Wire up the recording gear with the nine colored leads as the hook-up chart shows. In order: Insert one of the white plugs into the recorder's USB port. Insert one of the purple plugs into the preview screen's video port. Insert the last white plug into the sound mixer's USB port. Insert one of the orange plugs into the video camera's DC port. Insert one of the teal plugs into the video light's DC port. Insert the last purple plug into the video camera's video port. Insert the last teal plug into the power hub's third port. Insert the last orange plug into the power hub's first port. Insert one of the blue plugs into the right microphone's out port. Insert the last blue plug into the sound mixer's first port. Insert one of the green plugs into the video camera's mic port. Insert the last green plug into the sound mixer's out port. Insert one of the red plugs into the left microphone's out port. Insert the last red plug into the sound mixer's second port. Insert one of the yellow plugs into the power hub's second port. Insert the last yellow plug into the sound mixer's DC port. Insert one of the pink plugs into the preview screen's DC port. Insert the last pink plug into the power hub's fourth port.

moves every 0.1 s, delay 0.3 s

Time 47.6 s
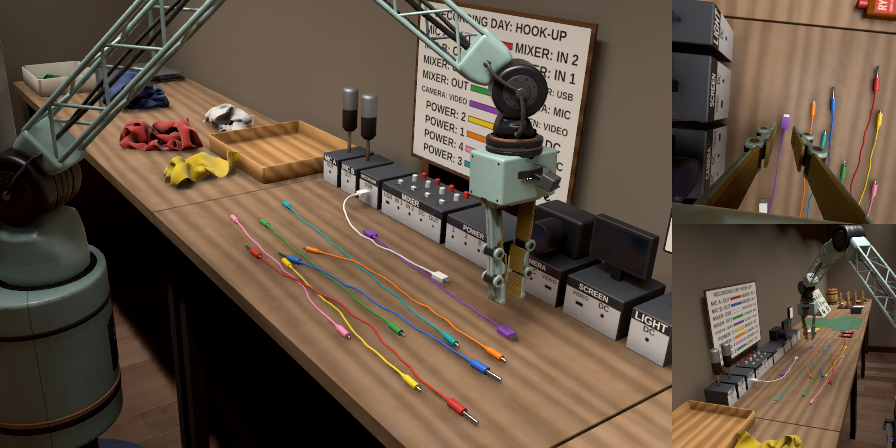C523 R583648530504600492414500449031e480502552

hold
hold
R500506501499501500500
R499513502
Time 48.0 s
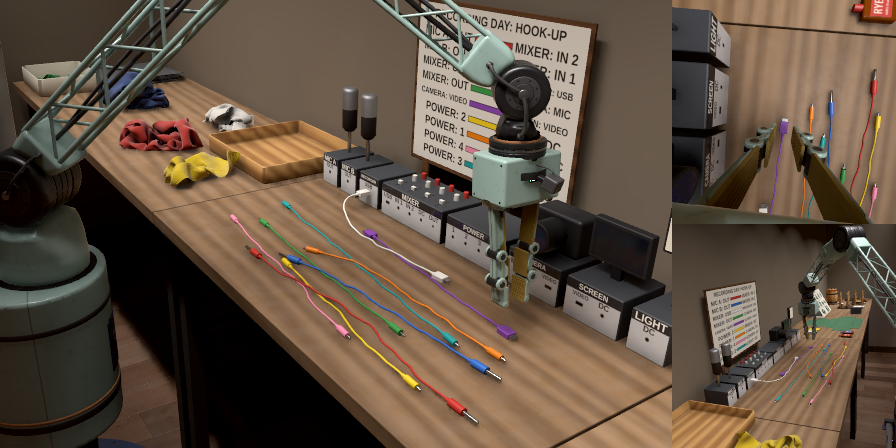C523 R584648528505600492413500450031e480503551

R499523503499501500500
R498526502500502499500
R498527502
R498523501
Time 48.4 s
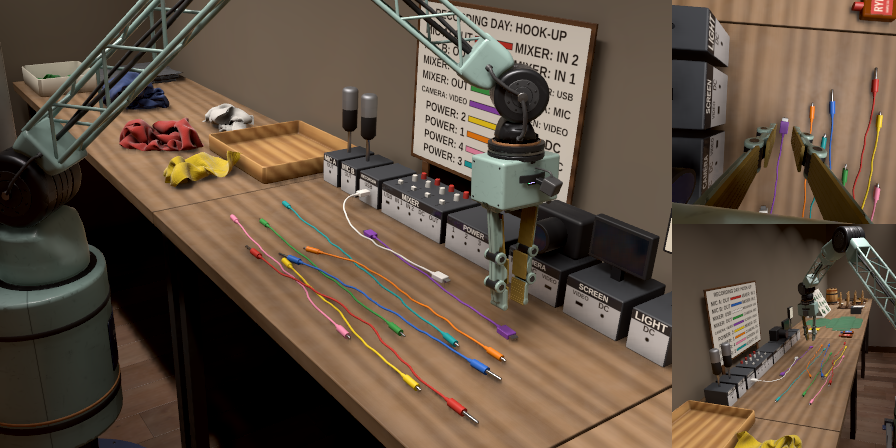C523 R584650529505599491413500451031e481503552

R500516501
R500510500
R500504500
R499502500
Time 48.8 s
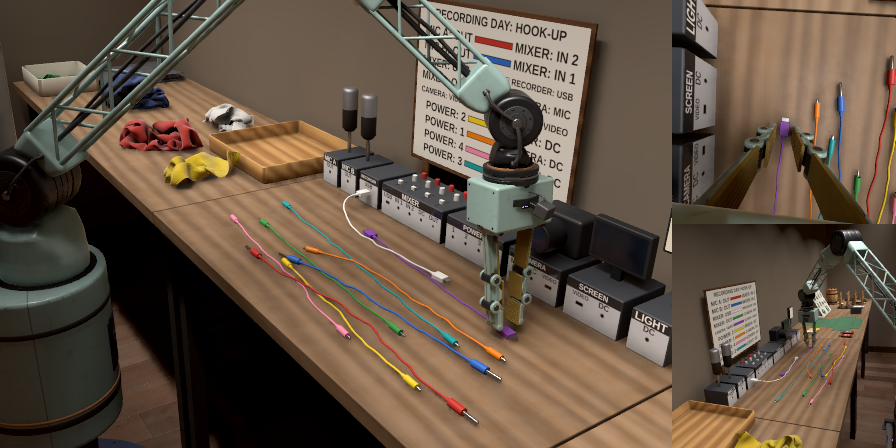C523 R583661529505599491412500453031e485507552

hold
R500500500
R501500500500500500485
hold
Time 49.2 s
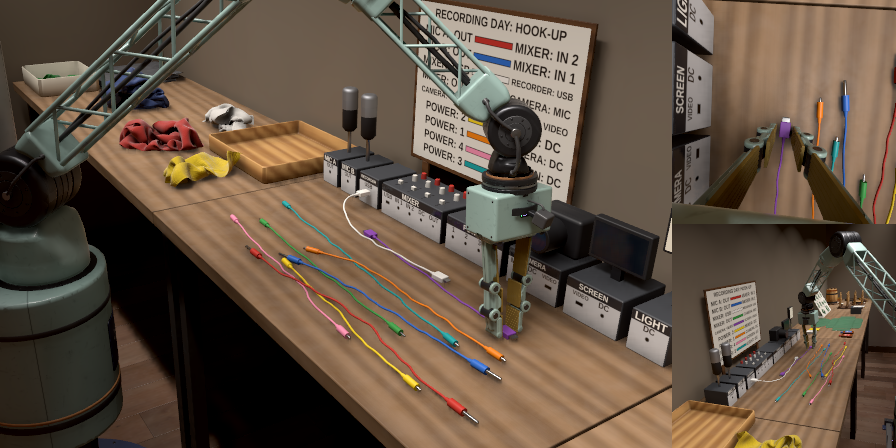C523 R583663530505599491412500453031e486508552

R500501500
hold
hold
hold
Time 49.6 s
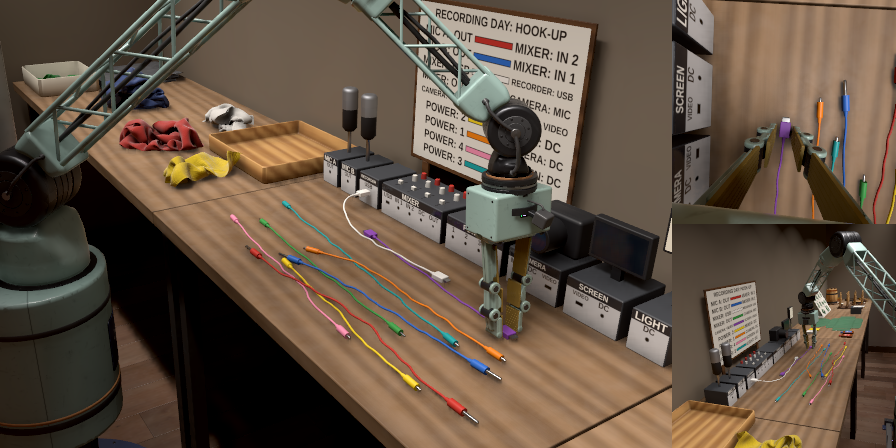C523 R583663530505599491412500453026e486508552

R500501500500500500495
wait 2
R500491500500500500490
R501481498
R505467490
R512463479
R520471466500500501500
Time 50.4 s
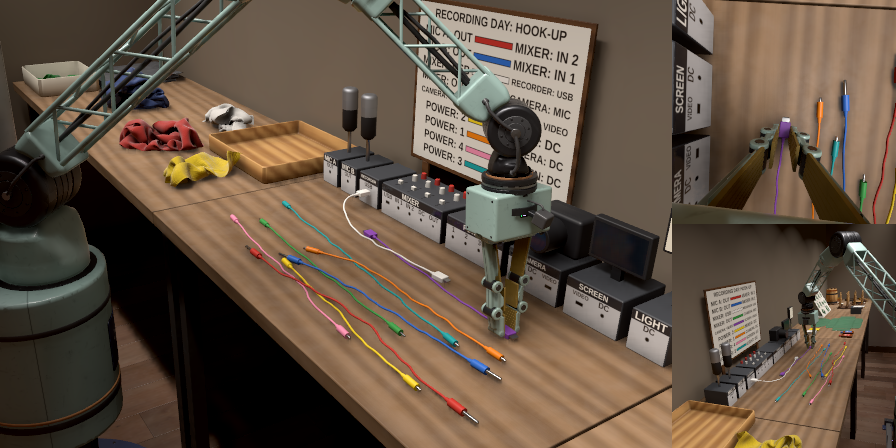C523 R583663530505599491412500453019e485508552

R525486457500499501500
R527498454500496500500
R525499460499491499500
R520501471499486498500
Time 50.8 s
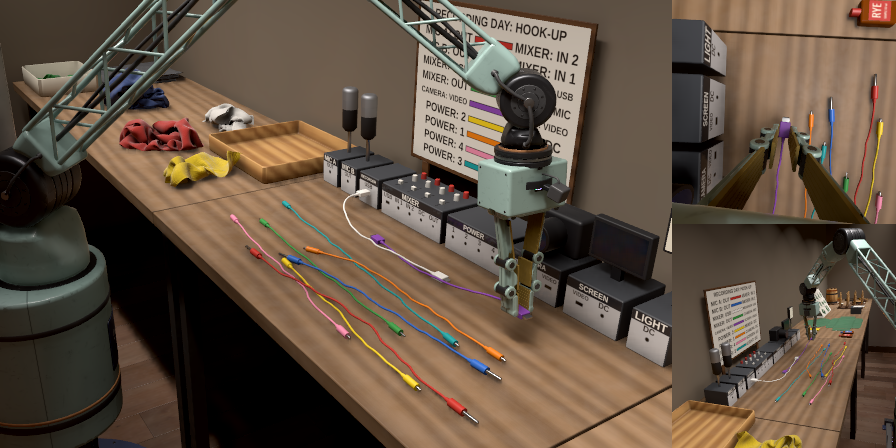C523 R587649522505599491412500452019e483506548

R516502483498482498500
R514502494498480498500
R513501504499480499500
R509502511500480499500
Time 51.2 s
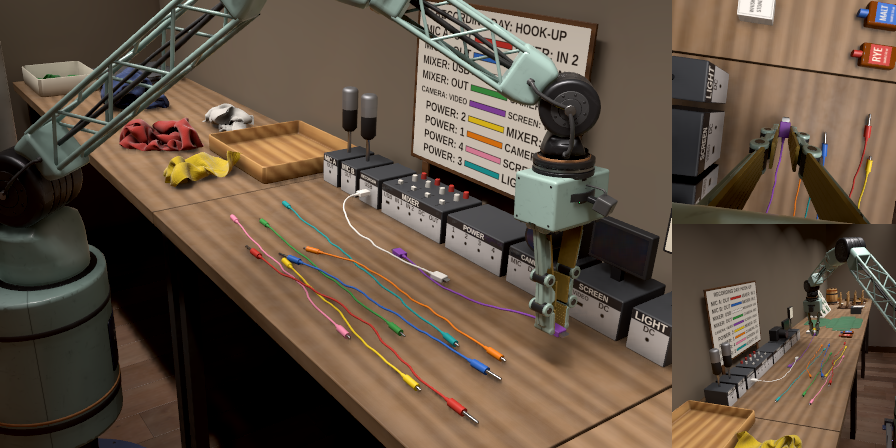C523 R597648506504600493418499442019e489515539

R506502515500480499500
R503501516500480499500
R501501516500480500500
R500501516500480500500
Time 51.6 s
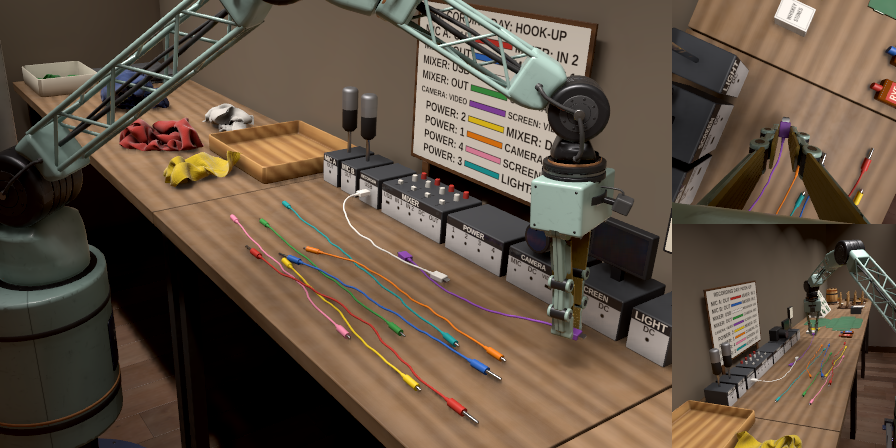C523 R602649506508599493438500421019e491517538

R501501517501480500500
R501501517501480500500
R501502516501480500500
R501502516500480500500
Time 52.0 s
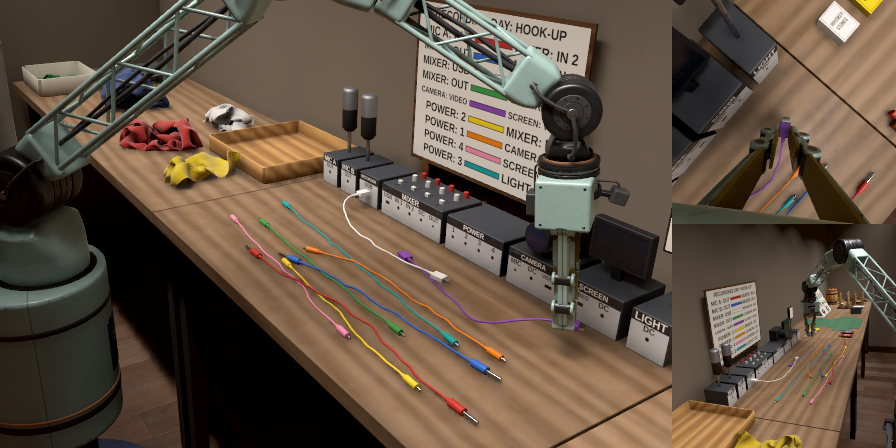C523 R603649513510599495464499407019e490516541

R502502516500480500500
R502502516501480500500
R503503516501480500500
R503504516501480500500
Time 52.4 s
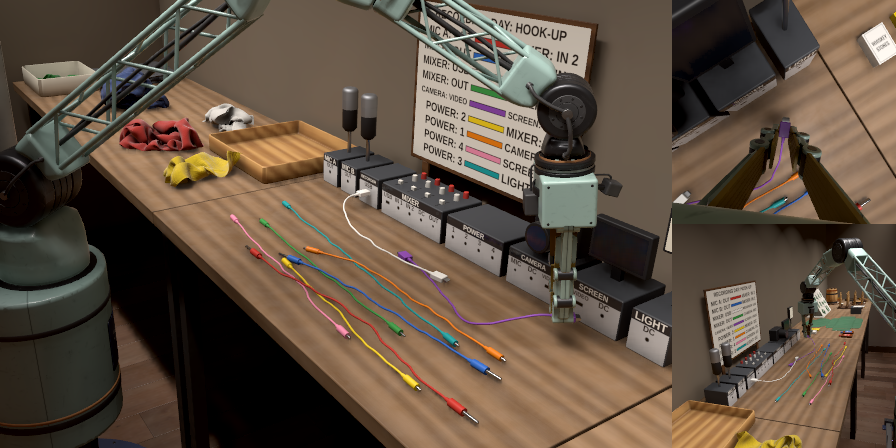C523 R603650520511599499492499400019e490515543

R504504516500480500500
R505505515500481500500
R506506514501481500500
R507507511501483500500
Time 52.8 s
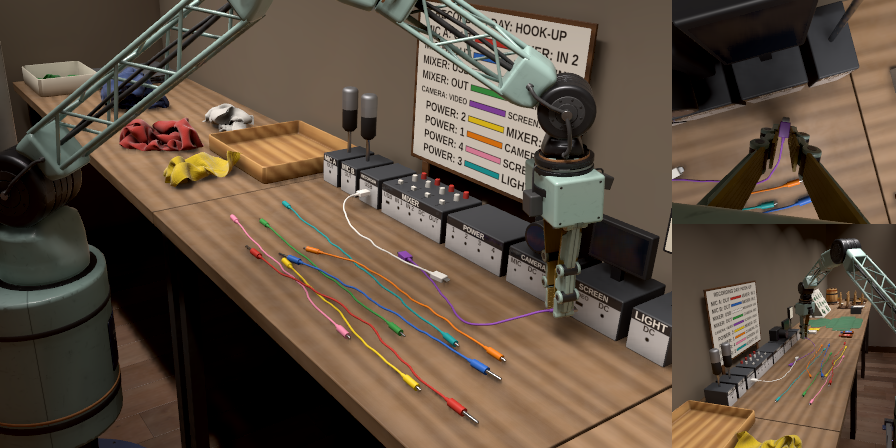C523 R605651526511599502521500402019e491516545

R507507509501486500500
R508506507500491500500
R507507506500495500500
R505504504500498499500
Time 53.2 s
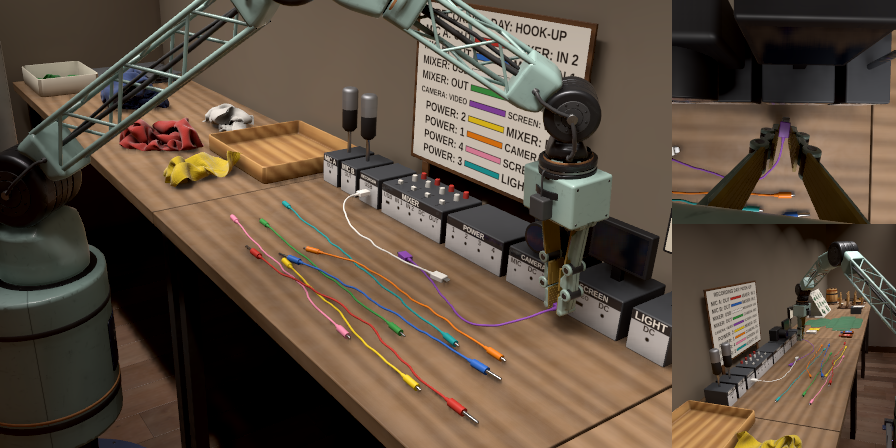C523 R607654532509599505547500412019e494519547

R503502502500499499500
R502498501
R501500501
hold
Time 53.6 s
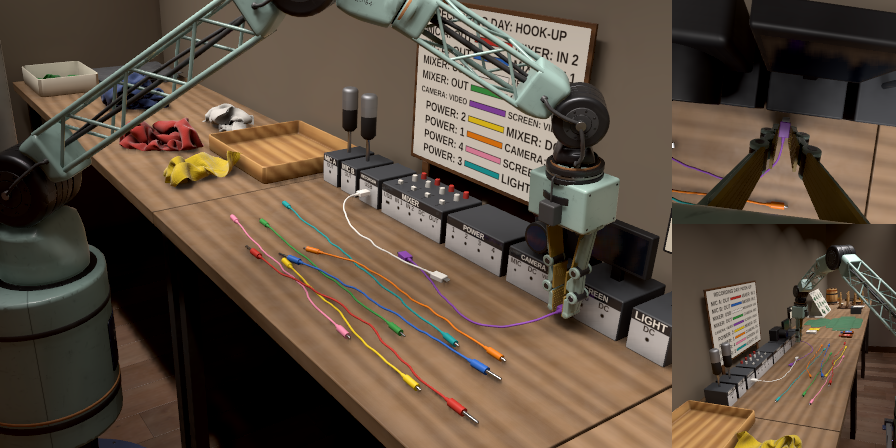C523 R610656535508599506555500417019e497523548

hold
hold
R502499501
R504499502
